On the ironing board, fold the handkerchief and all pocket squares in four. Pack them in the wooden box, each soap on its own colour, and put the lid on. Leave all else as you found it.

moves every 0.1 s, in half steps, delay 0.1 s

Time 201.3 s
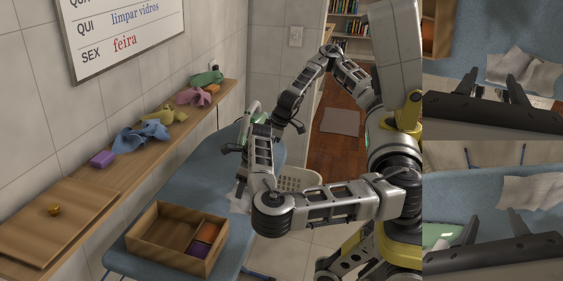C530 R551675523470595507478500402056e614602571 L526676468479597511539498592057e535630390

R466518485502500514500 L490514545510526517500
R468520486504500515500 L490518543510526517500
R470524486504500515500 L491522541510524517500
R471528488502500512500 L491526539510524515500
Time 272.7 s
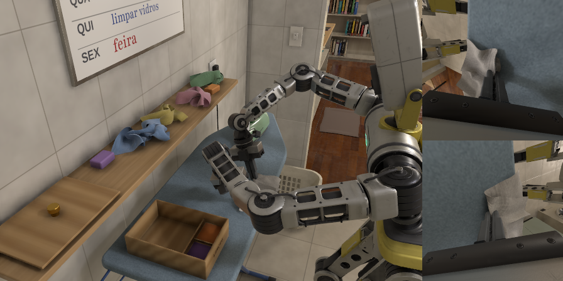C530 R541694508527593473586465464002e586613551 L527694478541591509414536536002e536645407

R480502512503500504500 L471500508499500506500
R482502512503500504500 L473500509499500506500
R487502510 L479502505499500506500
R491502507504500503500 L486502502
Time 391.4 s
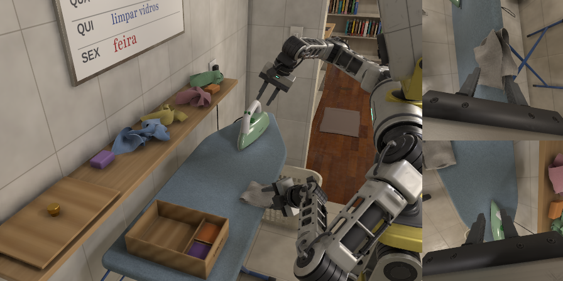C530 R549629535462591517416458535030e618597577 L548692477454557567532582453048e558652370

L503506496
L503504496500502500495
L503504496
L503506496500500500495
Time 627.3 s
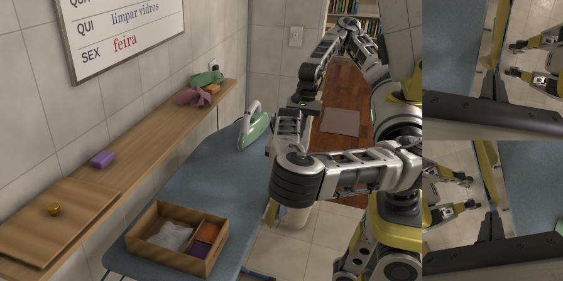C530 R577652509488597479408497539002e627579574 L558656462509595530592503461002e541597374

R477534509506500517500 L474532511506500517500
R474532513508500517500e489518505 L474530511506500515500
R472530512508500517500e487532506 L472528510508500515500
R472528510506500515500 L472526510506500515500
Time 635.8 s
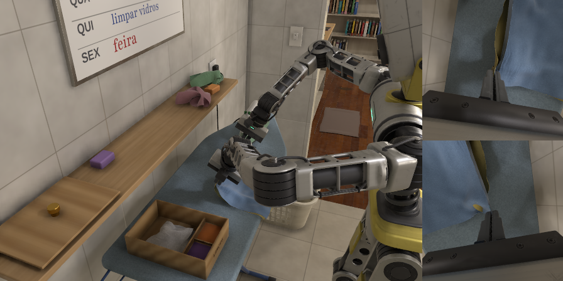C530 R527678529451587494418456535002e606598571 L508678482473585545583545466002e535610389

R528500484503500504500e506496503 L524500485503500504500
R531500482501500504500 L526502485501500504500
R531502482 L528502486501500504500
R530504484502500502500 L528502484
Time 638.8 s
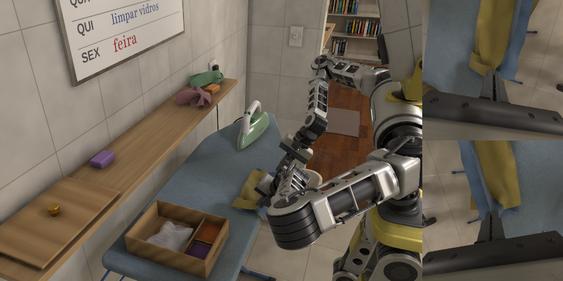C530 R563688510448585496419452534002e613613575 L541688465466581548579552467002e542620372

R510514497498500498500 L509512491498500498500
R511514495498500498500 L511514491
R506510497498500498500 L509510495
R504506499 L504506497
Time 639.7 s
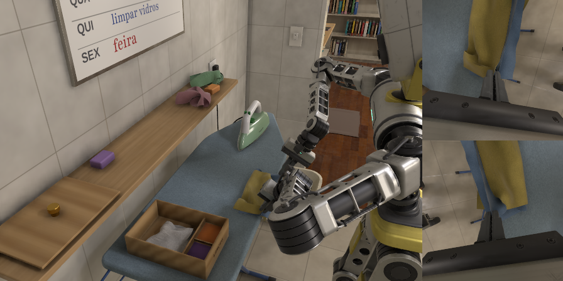C530 R566691509449586495418454535002e613615575 L543691463468582547580550467002e543622371

hold
hold
hold
hold
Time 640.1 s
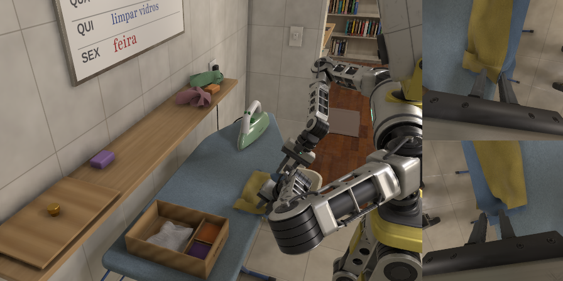C530 R566691509449586495418454535024e613615575 L543691463468582547580550467024e543622371

hold
L502498498
R506492499 L505490495
R514482500 L507480491500502502500
R518470500 L512472485
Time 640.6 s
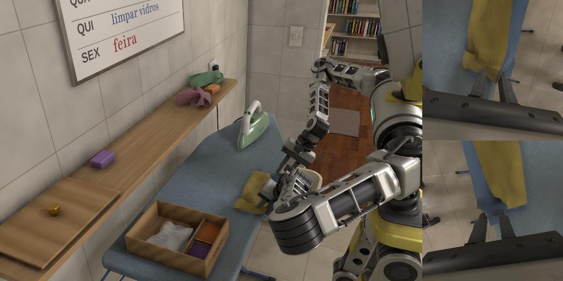C530 R566691509449586495418454535024e614615575 L543691462468582547580550467024e543622370

R518460504498498498500 L513470481500498498500
R511452509491496495500 L507474479497488494500
R502446514483494492500e562448522 L501478478495478489500
R498444516477494489500 L499484480494472485500
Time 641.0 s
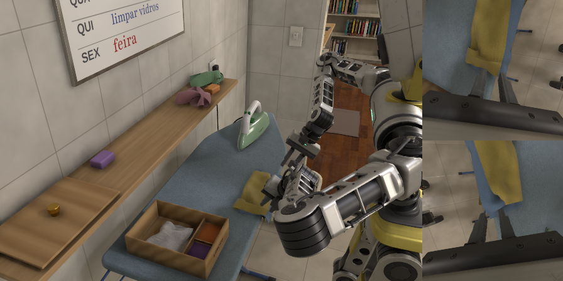C530 R570682510451587491417456535024e620610578 L545685458468583545582548469024e544618367

R496446514474492486500 L497488479494470483500e496484503
R497452510473492488500 L498494482498468482500
R501460508473494490500 L500500486500468482500
R503466506477496493500 L500502488504470484500
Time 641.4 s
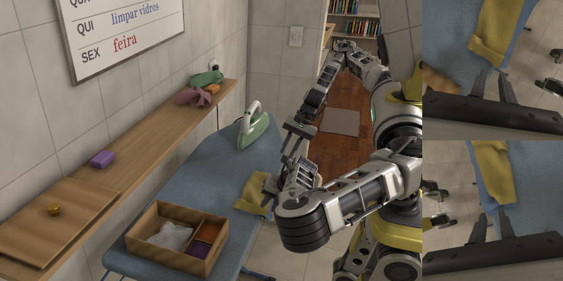C530 R569671513459587473412470537024e635601582 L545682454470588536592537487024e544616366

R503470504480498495500 L501502490508470485500
R503474504484498496500 L501502490512472485500
R503474504484498496500 L503504490514472486500
R503476504486500498500 L503502490516472486500
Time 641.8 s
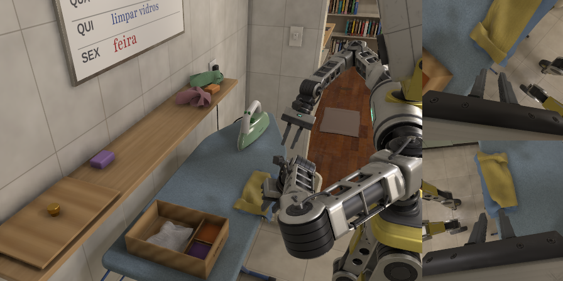C530 R570664514463583459410479539024e644601582 L545682451473590534596525510024e546617364

R501478504488500498500 L503504492516472486500
R501478504488500498500 L503504492516474488500
R501480504488502500500 L503504494518474488500
R501482504490504501500 L503504494518474488500
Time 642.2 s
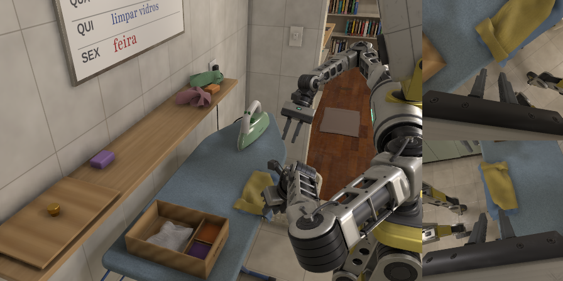C530 R570659515464579450410485540024e649603582 L546683449474589539594513532024e550619358

R501482504490502501500 L503504494518474488500
R501482506490502501500 L501504496520474488500
R501484504492504501500 L503504496520476488500
R501484504492504501500 L503504496520476488500
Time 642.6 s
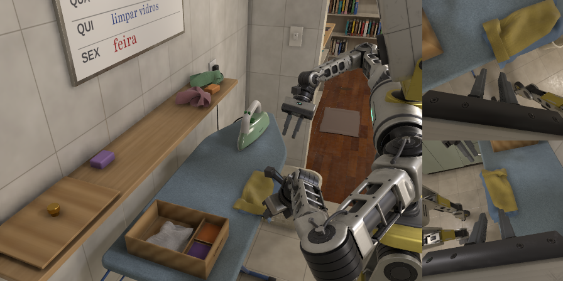C530 R570655516462575445411487543024e653604582 L546684448474585546586499551024e555621353

R501484504492502501500 L502502498520476488500
R501484504492502501500 L502502498520476488500
R501484504492504501500 L502504500520476488500
R501484504494504501500 L502504500518476488500
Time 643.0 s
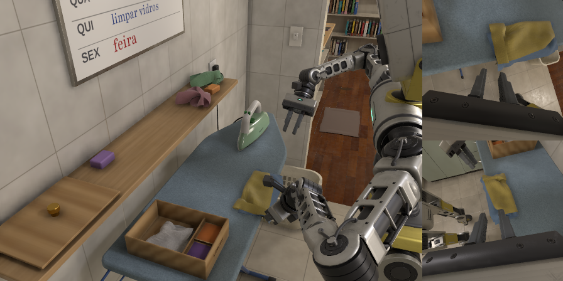C530 R571651517460571441412489546024e657605582 L547685448472580553574483565024e560622349

R499484506494502501500 L502504500518476486500
R499484506494502501500 L502502500518478484500e511498491
R501484506494502501500 L502502500518478484500
R503484504494502501500 L502502502518478484500
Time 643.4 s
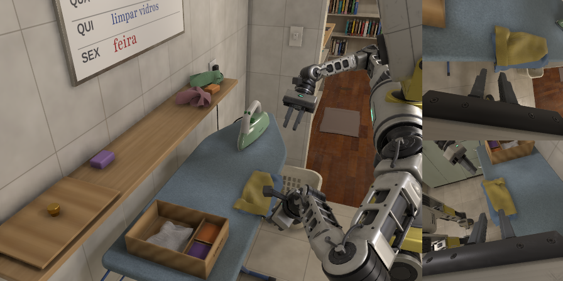C530 R571648518459568439413491548024e660606581 L547685448471576558561468573024e563623346

R501484504494502501500 L504504503516478482500
R501486504494502501500 L502504500516478482500
R501486506494502501500 L502504500518478482500
R501484506494502501500 L504504503519478480500
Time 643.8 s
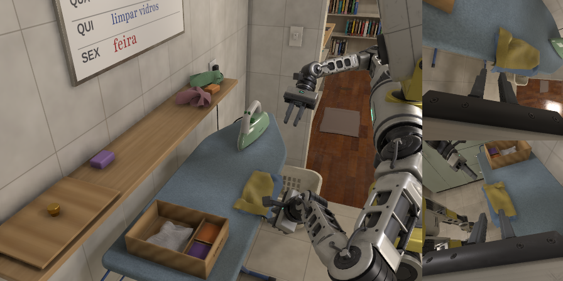C530 R571644519457564436414492551024e662607581 L548686448470572563540450576024e565624345

R501484504492502499500 L504504503517478480500
R501488504492502499500 L502502502517478480500
R501488504494502501500 L502502502517476480500
R503488504494502501500 L503504504517478480500
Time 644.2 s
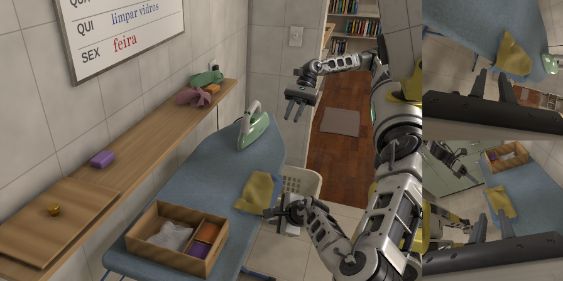C530 R572641521456561434415495552024e664607580 L548687449469567567519435574024e567626344

R503488504492500499500 L503504504517478480500
R501488504492500499500 L501504504517478480500
R499488504494502501500 L501504506517478480500
R502488502494502501500 L501504506515480480500
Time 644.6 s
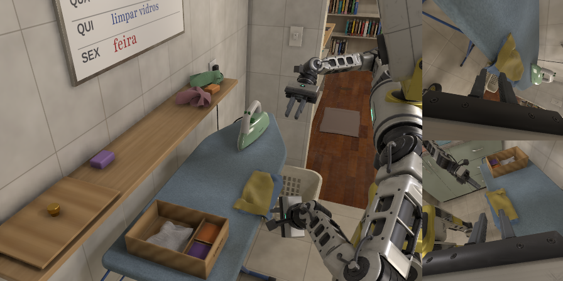C530 R572638522455557431415498553024e666608580 L549687450468564570496425566024e569628343

R502490502494500499500 L503504504515482482500
R502494502494500499500 L501502504512486487500
R502496502 L501502504507490491500
hold
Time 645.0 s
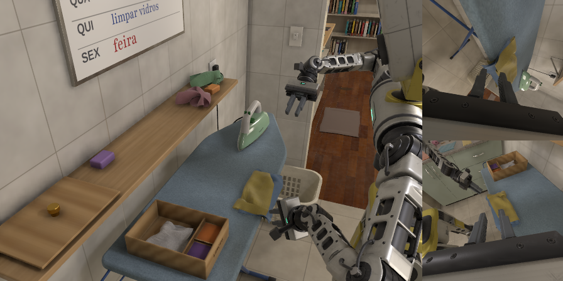C530 R572636522455554429416500554024e667609579 L549688451467561572477421556024e571631343

hold
hold
L500500500500500500540
L500500500500500500540
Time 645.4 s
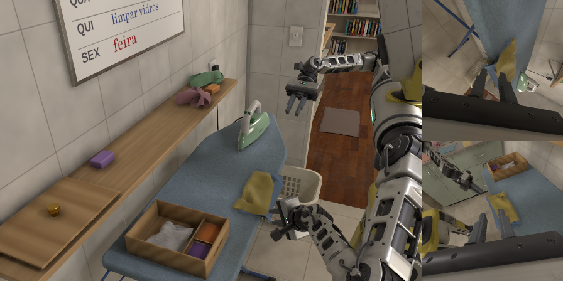C530 R573636522454553429416500554024e668609579 L549688451466561572474420555024e571632343

L500500500500500500540
L500500500500500500515
hold
hold
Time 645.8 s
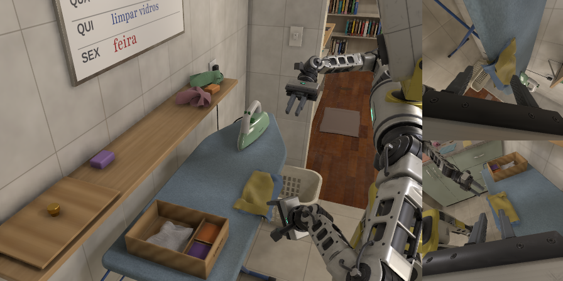C530 R573636522454553429416500554024e668609579 L549688451466561572474420555075e571632343

L502502500
L502506502502500500500
L501510506504500501500
L501516510506500503500
L500522512
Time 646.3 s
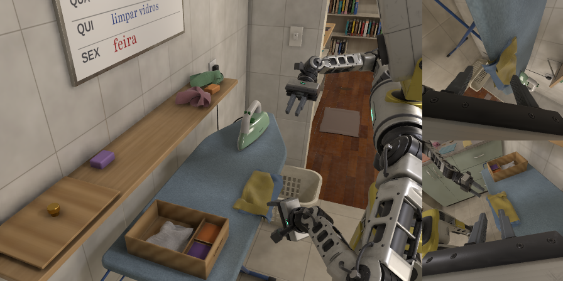C530 R573636522454553429416500554024e668609579 L550690452466559573475419553075e571633343

L502524512e496520512
L498526512502500500500e496520514
R500500500 L494526513e494520513
L492522515
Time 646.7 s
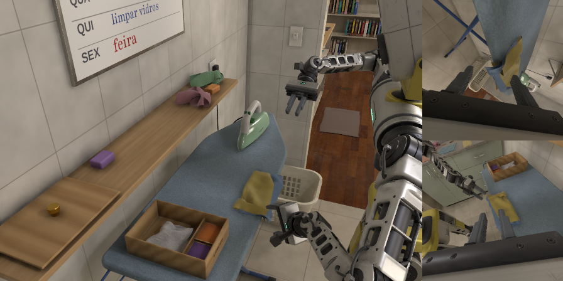C530 R573636522454553429416500554024e668609579 L550696455465557574475418552075e571638346

L490516517
L489512519
L489508523
L486504526
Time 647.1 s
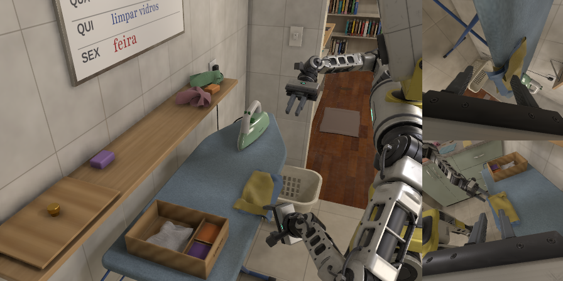C530 R573636522454553429416500554024e668609579 L548699459465557574475418552075e570642350

L486500528
L486498526
L487494524
L491488521
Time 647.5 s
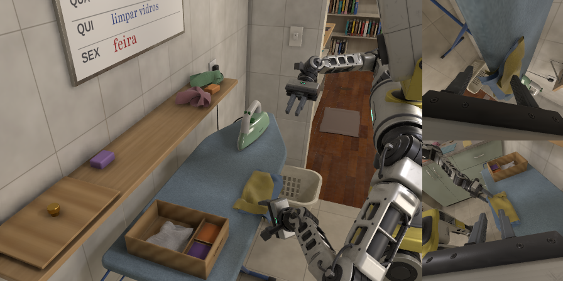C530 R573636522454553429416500554024e668609579 L545699464465557574475418551075e566645354

L494482511
L497476506
L498472502
L500470502
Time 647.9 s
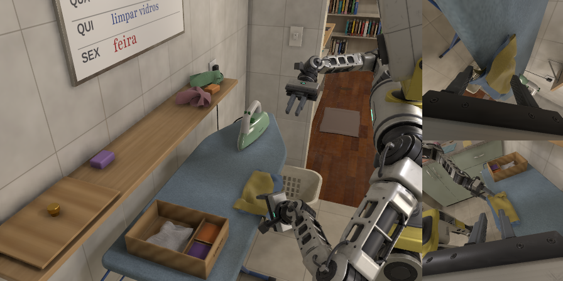C530 R573636522454553429416500554024e668609579 L543695467466557574475418552075e564645356

L500472502
L500478500
L498484500
L498490500
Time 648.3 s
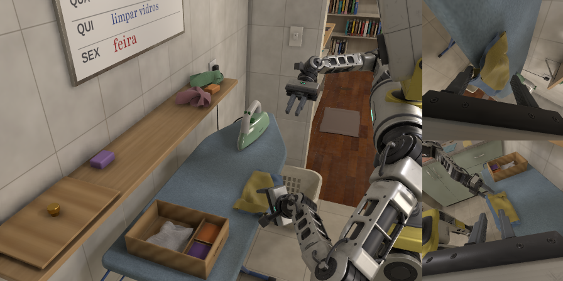C530 R573636522454553429416500554024e668609579 L543689467465557574475418552075e562642356

hold
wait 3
L502502500
L504502499
L504502497
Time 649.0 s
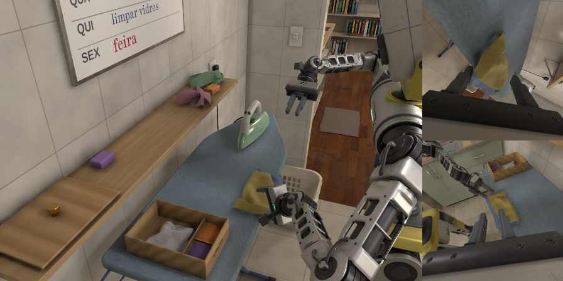C530 R573636522454553429416500554024e668609579 L543688467465557574475418552075e562642356

L505504495
L505504493
L507504493
L507504493
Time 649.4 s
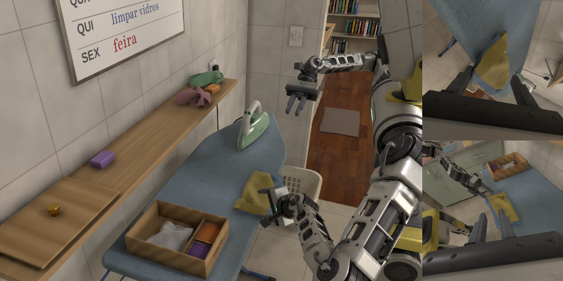C530 R573636522454553429416500554024e668609579 L544689466465557574475418552075e563642355

L507506493
L505506493
L505504493
L505502495
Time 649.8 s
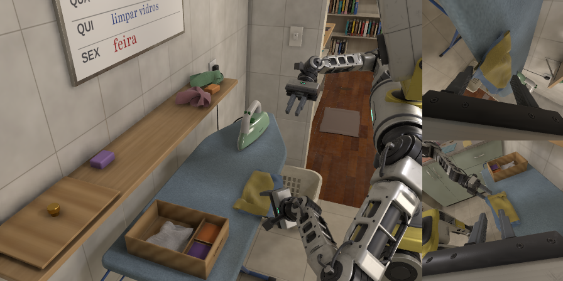C530 R573636522454553429416500554024e668609579 L546690465465557574475418552075e565642353

L503502496
hold
hold
hold
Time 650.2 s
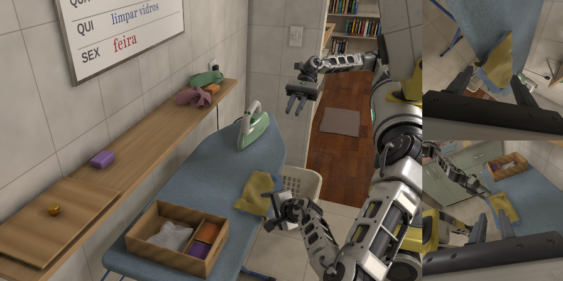C530 R573636522454553429416500554024e668609579 L546691464465557574475418552075e565642353

hold
L502502498500500502505
L503504492502502502500
L504508488504506503500
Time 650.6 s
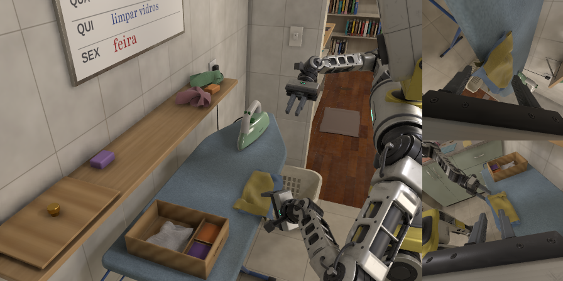C530 R573636522454553429416500554024e668609579 L547691463465557575476418552080e566642353

L504512486504508503500
L504514488506510503500
L503514490508512503500
L503516492508514503500
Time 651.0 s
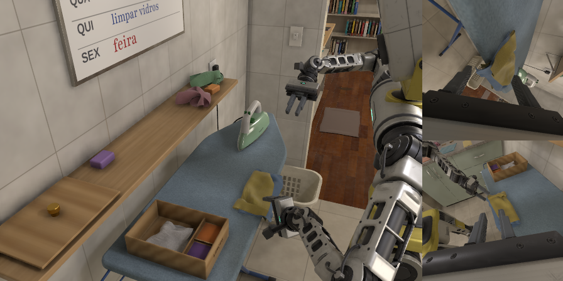C530 R573636522454553429416500554024e668609579 L547694461469553579481415550080e568640350

L502518498510516503500
L500520502512518504500
L499520504512518504500
L497514504510516501500
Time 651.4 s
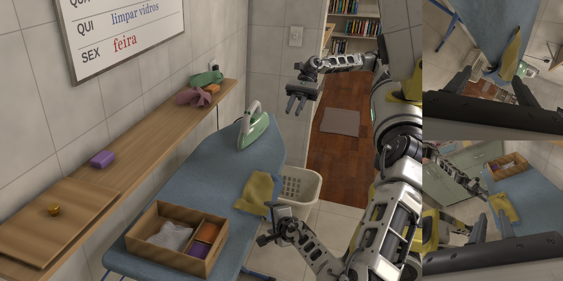C530 R573636522454553429416500554024e668609579 L548698460478546586489411545080e570641349

L497506506508514501500
L496500512504510501500
L496500518502506500500
L497500522500504500500
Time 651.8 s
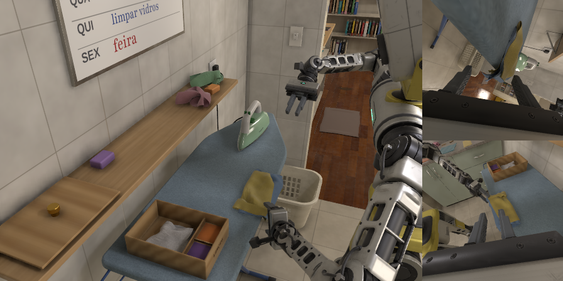C530 R573636522454553429416500554024e668609579 L547699462486542590494409541080e569642350

L497500522500504500500
L498500518
L498500514
L499500508
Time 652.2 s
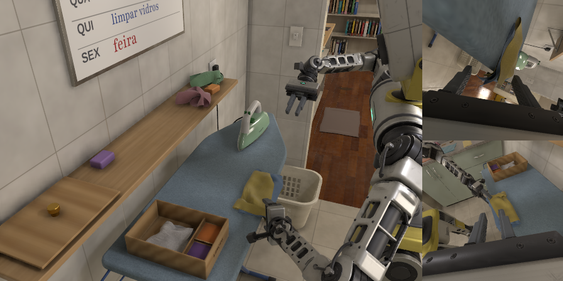C530 R573636522454553429416500554024e668609579 L547699467488541590495409541080e565643354

L500500502
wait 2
L500498502
L499494504
L501490504502502500500
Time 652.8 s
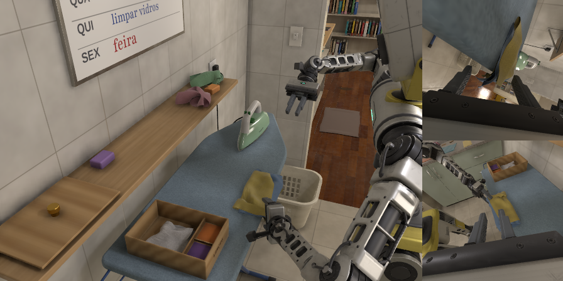C530 R573636522454553429416500554024e668609579 L546699467488541590495409541080e565643354

L501488504
L500486502
L502486500
L504486497
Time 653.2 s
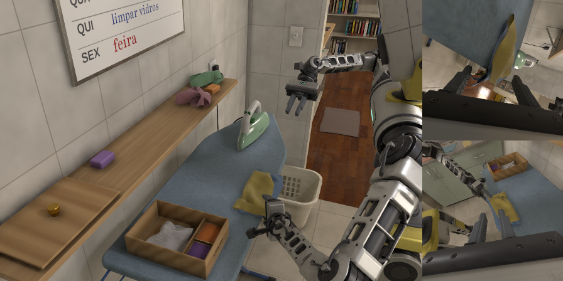C530 R573636522454553429416500554024e668609579 L547696468489541591495409540080e564642354

L504484497
L504484497
L504484497
L502484498
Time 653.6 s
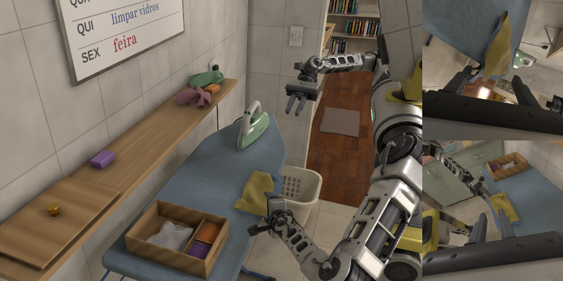C530 R573636522454553429416500554024e668609579 L548693467489541591495409540080e563640353

L502484498
L502486498
L500486500
L500490500
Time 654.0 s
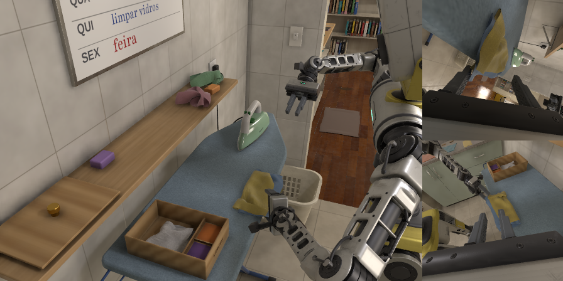C530 R573636522454553429416500554024e668609579 L548689467489541591495409540080e563637352

L500494500
L500496500
hold
hold
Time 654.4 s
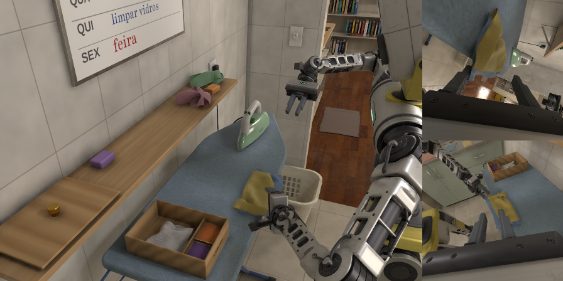C530 R573636522454553429416500554024e668609579 L548688467489541591495409540080e562636352

L500502500500498500494
L498504498
L498508498498498500500
L499512496496498499494
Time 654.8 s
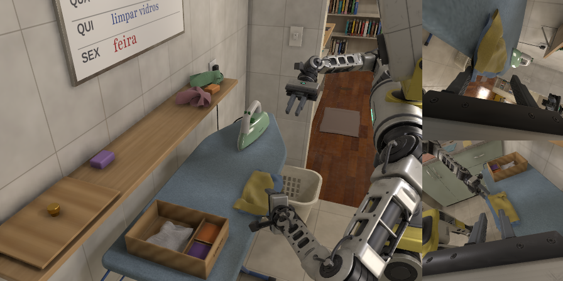C530 R573636522454553429416500554024e668609579 L548688467488541591495409540074e563636352

L499512496496498499500
L499512494496496499494
L499514494496496497500
L499514496496498497494
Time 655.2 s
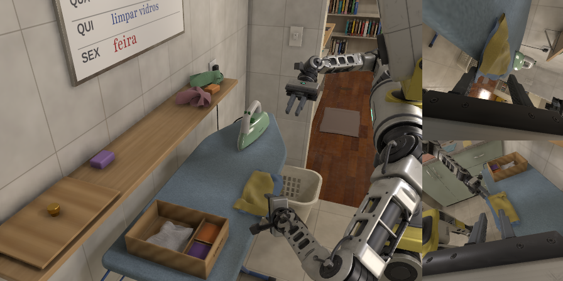C530 R573636522454553429416500554024e668609579 L548691466486544589493410543062e563637352

L497512496496498499500
L497512496496496499494
L499510496
L500506498498498500494
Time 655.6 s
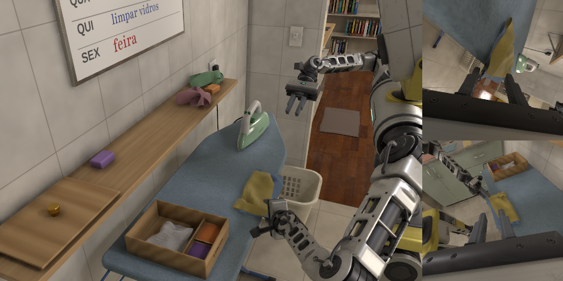C530 R573636522454553429416500554024e668609579 L547694465485546587491411545050e563637352

hold
L500500500500500500494
hold
L498500500500500500494
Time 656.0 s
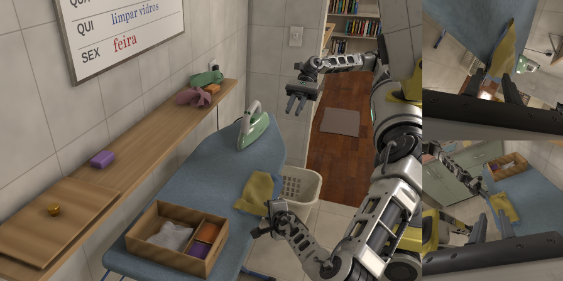C530 R573636522454553429416500554024e668609579 L547694465484547587491411546038e563637352

hold
L500500500500500500494
hold
L500500500500500500494
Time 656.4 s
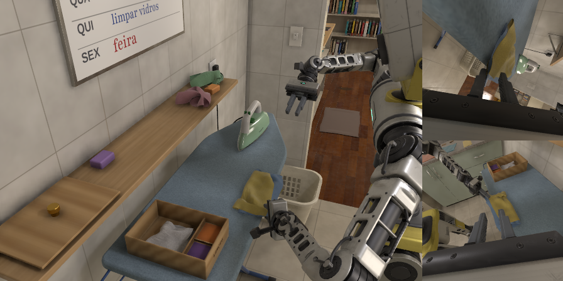C530 R573636522454553429416500554024e668609579 L547694464484547587491412546026e563637352

hold
L500500500500500500494
hold
L500500500500500500495
